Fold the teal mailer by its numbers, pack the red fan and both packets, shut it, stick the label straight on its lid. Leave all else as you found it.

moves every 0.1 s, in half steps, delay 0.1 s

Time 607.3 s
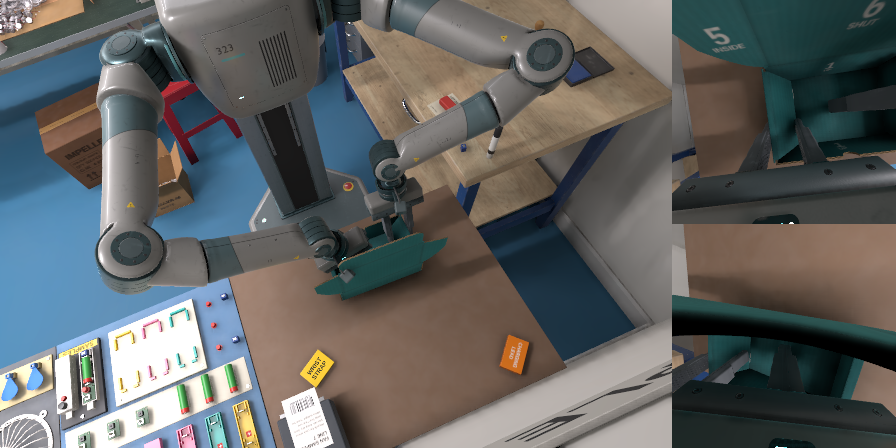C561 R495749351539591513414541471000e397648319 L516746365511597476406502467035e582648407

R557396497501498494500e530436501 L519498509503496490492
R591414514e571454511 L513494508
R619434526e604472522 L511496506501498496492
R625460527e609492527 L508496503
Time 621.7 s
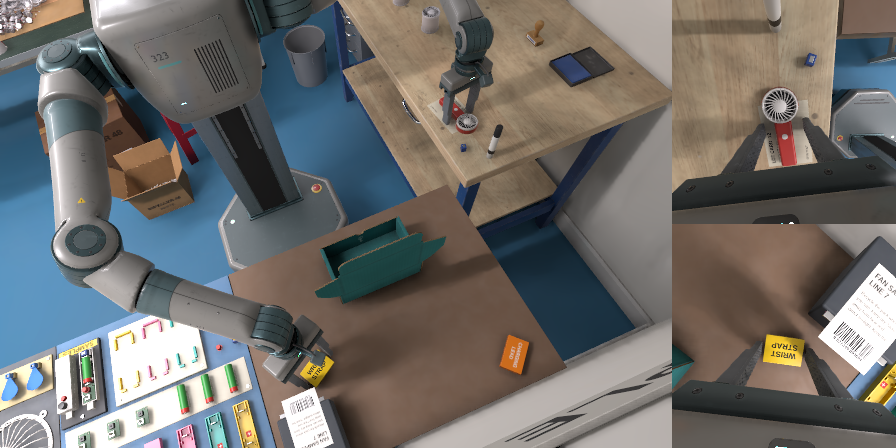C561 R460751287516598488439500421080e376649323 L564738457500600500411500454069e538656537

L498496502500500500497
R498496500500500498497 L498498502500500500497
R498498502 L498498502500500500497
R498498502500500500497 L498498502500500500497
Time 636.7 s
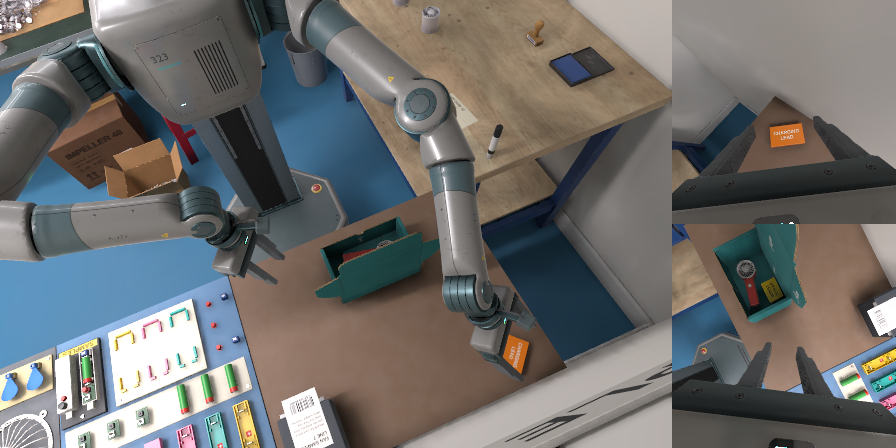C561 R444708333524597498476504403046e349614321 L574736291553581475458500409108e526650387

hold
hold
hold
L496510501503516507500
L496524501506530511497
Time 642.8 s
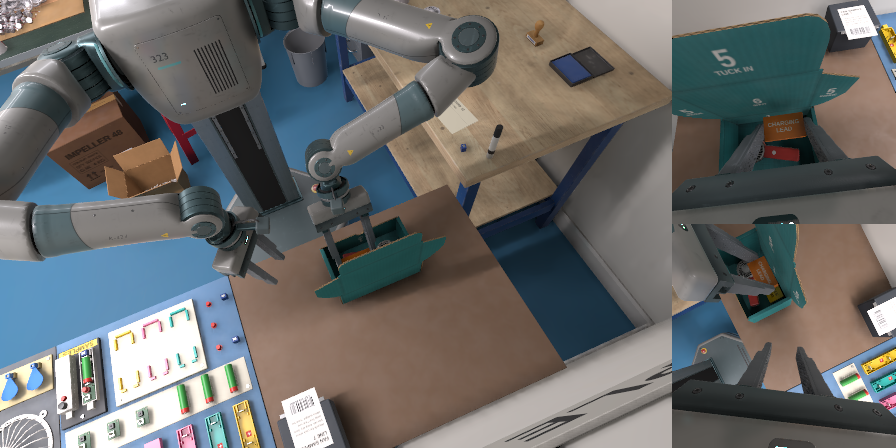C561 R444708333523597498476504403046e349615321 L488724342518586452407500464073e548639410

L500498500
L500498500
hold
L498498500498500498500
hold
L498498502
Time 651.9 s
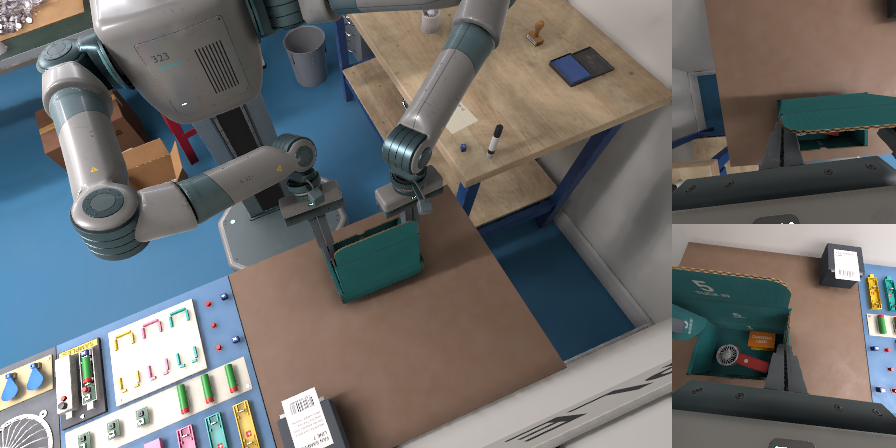C561 R473718343517585451405501470002e394635330 L519716355507599485409500459002e556618431

R489528521458500485500 L486520526460500484500
R489528519457496487500 L490522525462504484500
R487530516457494487500 L490524523462508482500
R488528514461492490500e551536536 L491520521466508483520
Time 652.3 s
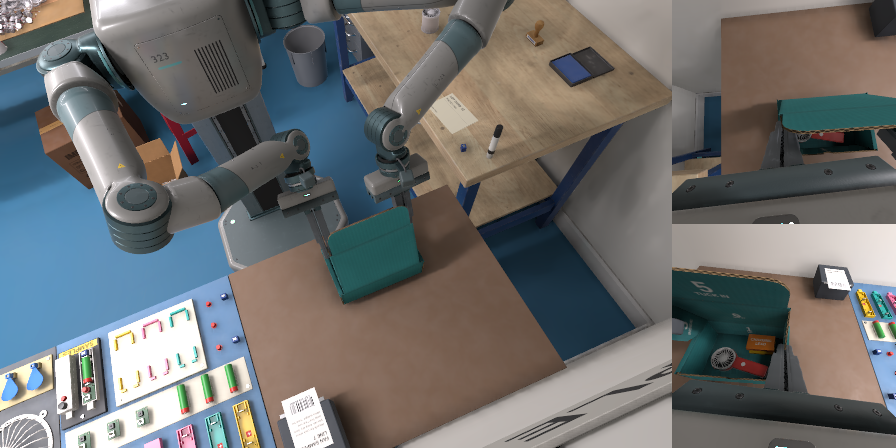C561 R472723346524570433405502469002e402640334 L518719359515592463409498459002e560625441

R490518511473494492500 L492514515477506488500e510542526
Le506530515
hold
L495488507
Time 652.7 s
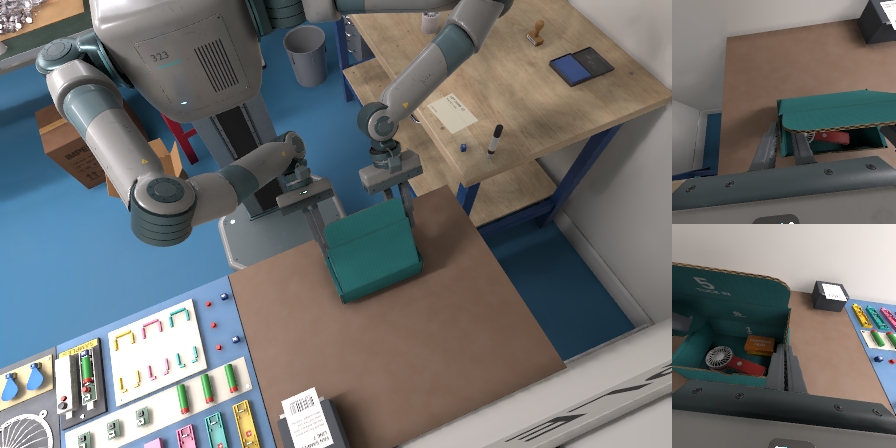C561 R471726348529558424406501465002e409645339 L517722361519585451407499463022e562632446

L488452526500502498500
L493420547503508496500e507464558
L521404560507524491500e512458607
L550408556514540488503e507464627
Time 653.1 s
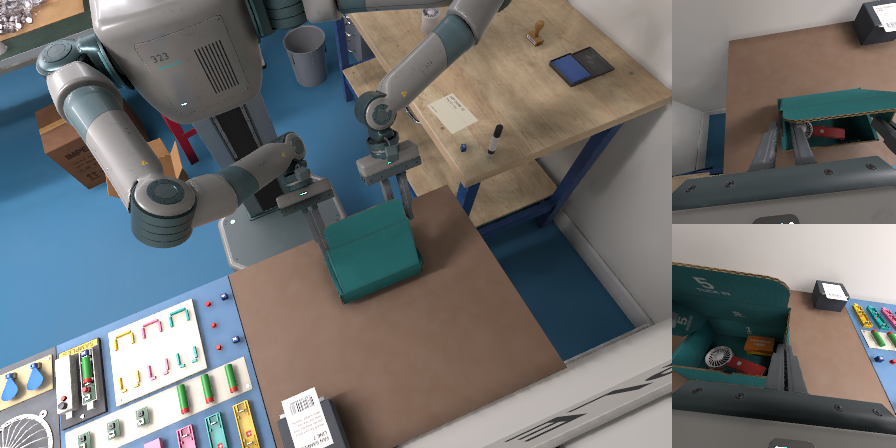C561 R470726348529558424406501465002e409645339 L516715365519585451406500465022e563631450

L558416529519558483500e504472608
L549422495523572481503e499478559
L534426465526582478500
L520430446528586476509
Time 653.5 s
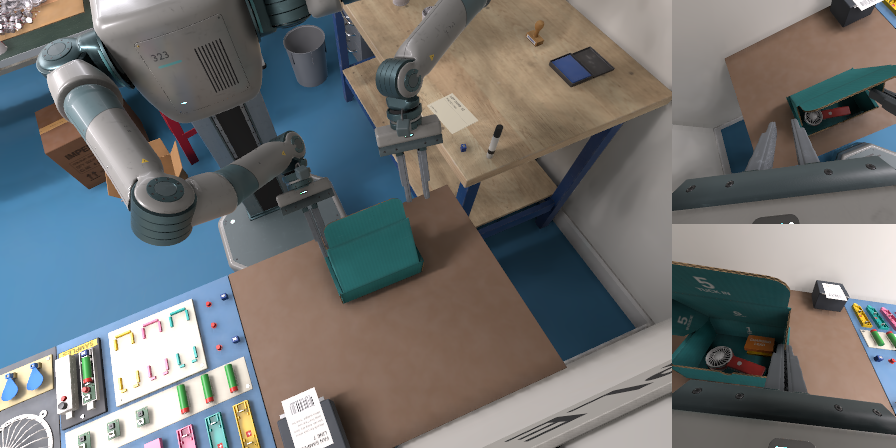C561 R470726348528558424406501465002e409645339 L525702369512589455401511496028e564626468

R496498499500500500500 L497442439528590474500
L473456441528590474513
L444474443528590474500
L424488444528588474512e462442363
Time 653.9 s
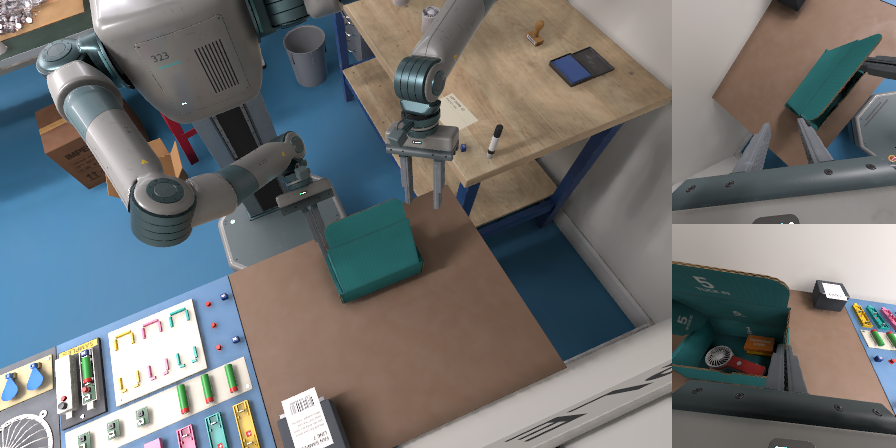C561 R470726348529559424406501465002e409645339 L525693360504594466413521545050e562618459

L407500445528586474500e454446353
L399506446526580476508e444452350
L386516450521570479500e438466353
L389520459517554484500e437480367
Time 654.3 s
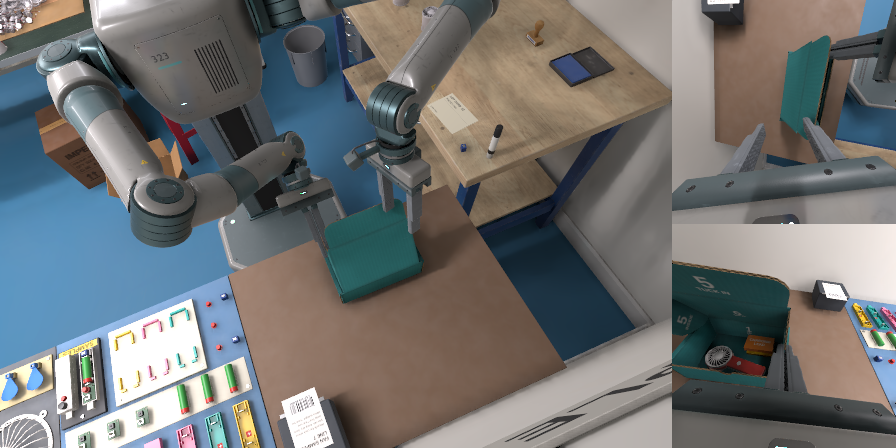C561 R470726348528559424406501465002e409645339 L511693351505598479447521582070e556609437

L419518473511534492500e455490410
L455508487
hold
hold
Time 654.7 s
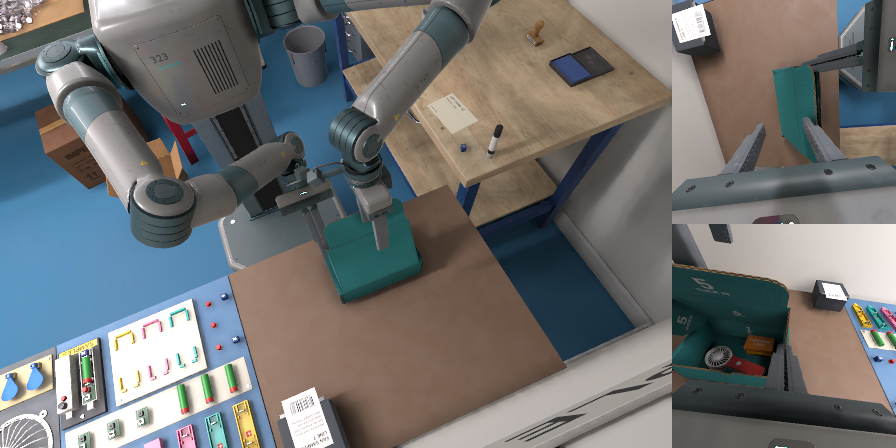C561 R470726348529559424406501465002e409645339 L499696346506599484465517592070e547606420

hold
hold
hold
R498498502500500500504 L492506513498502500500
L488516524
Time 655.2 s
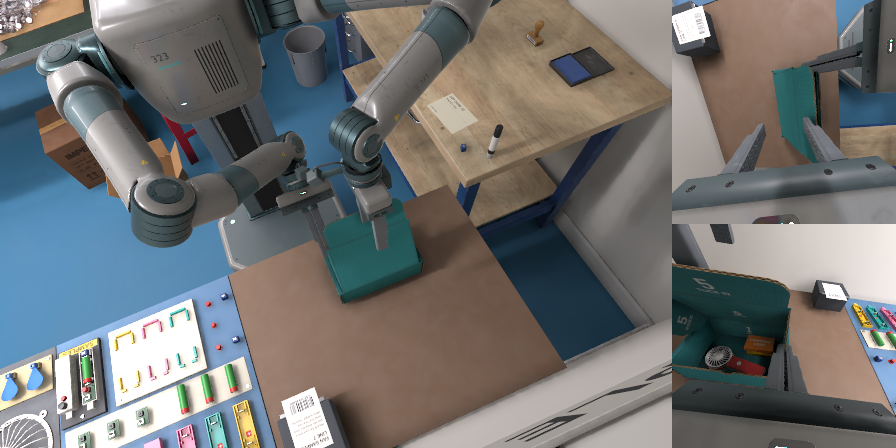C561 R470726348528559424406501465002e409645339 L499696346506599484465517592070e547606420

L485530534
L485540534502502500500
L488552528504500501500
L491558519510500503500
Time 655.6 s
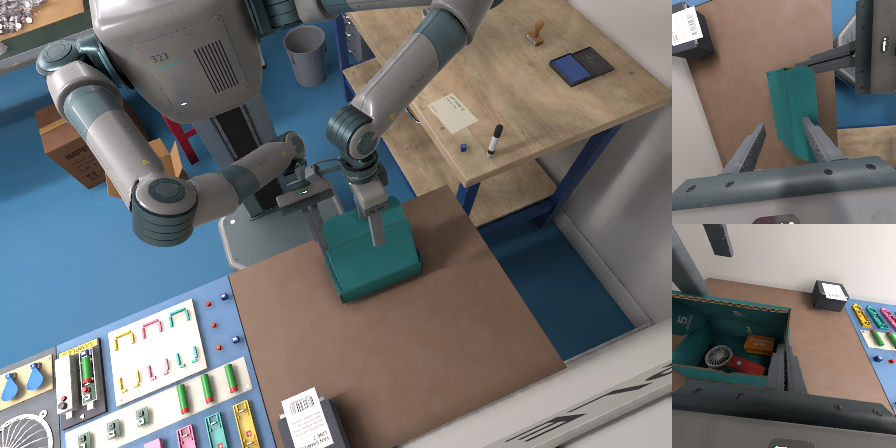C561 R470726348528558424406500465002e409645339 L497700351506598483466518592069e548608421

L495562507515500506500
L498562498523500510500
L501560492531500511500e482538449
R498496500 L504556488537500512492e473536439
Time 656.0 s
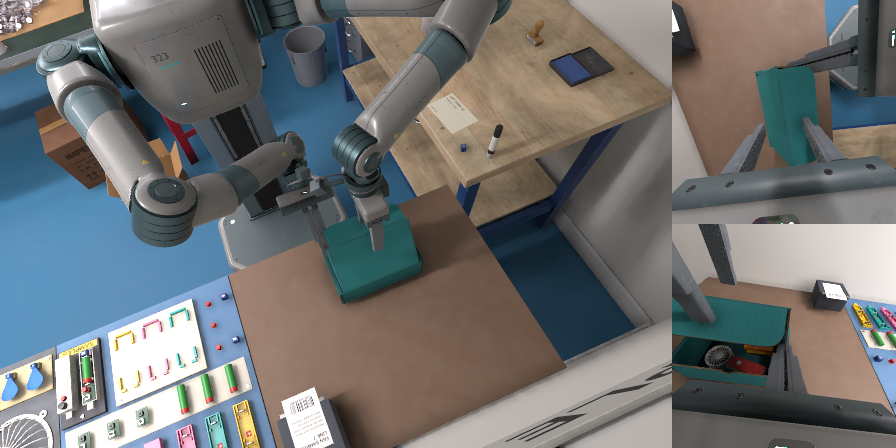C561 R470727348528559424406500465002e409645339 L497709351502600492466508594070e548613418

L504550486542500515500
L504540486544500515500
L502526490536500514493
L496514497527500510500
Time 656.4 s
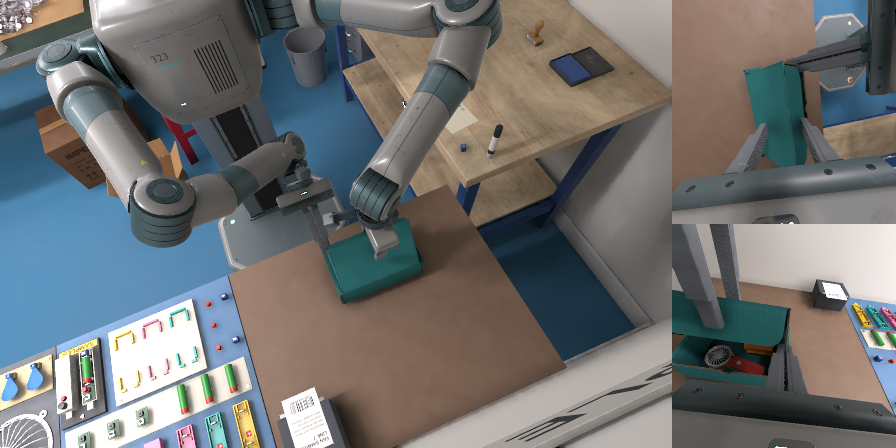C561 R470726348528559424406500465002e409645339 L498716350494599516466483592056e544619408

hold
R497498504500500498522 L496500501506500503500
hold
hold
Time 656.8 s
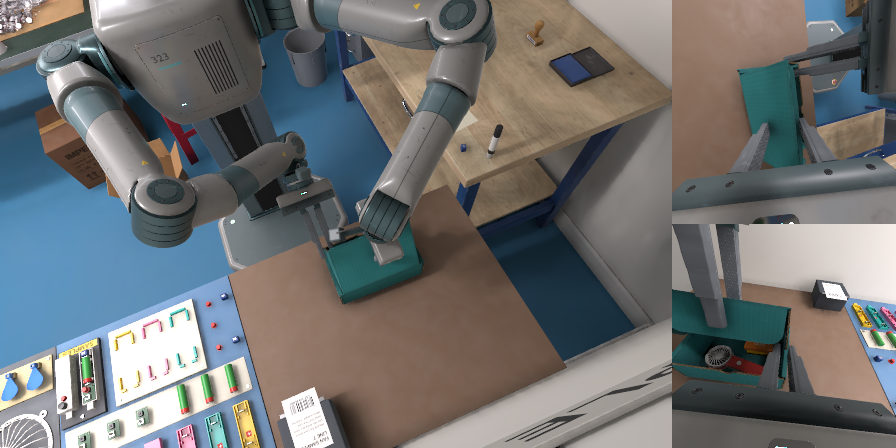C561 R470726348528559424406501466024e409645339 L498717350490596525467473590055e541622403

L498500500498500498497
R495498503 L498500500498500498505
R488490524498498502500 L498500502500500500509
R471482542497496504500e513496510 L497500504498500500500
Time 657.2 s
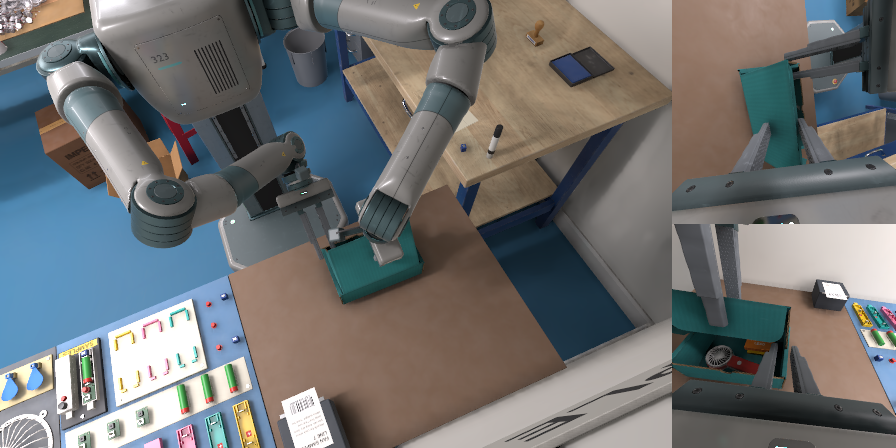C561 R470726348528559424406501466024e409645339 L498718349491597525467474591051e541622403

R438480533e491490493 L497508510487500494500
R409486502497496506503e460484470 L493518517472498488500
R415494450495484519500e438456456 L490528525460498484500
R439500410490470537500e434424457 L490530525456498483503
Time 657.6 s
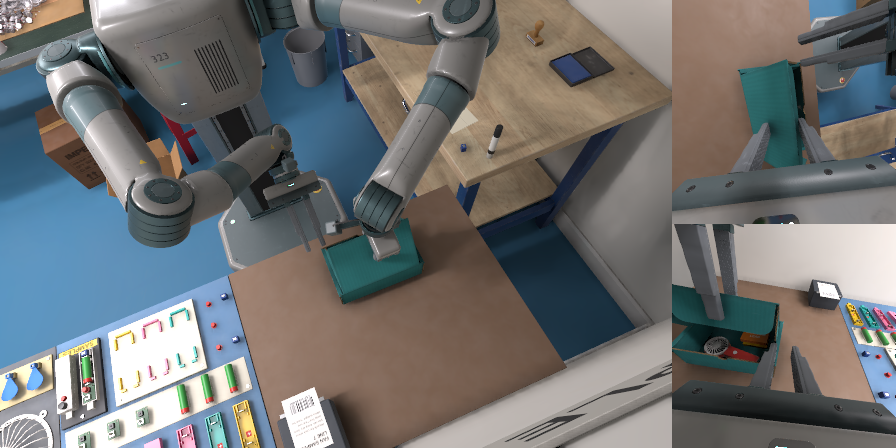C561 R461724352529559424407498463027e408644339 L497719351494599516466483592053e543621405

R467502384486458550500e438400466 L490532525456500485500
R481504376483452558504e430412465 L490534523456500485500
R485504372483450558500e411448458 L491534521462500486500
R486504370483448560500e394478451 L491532519467500489500
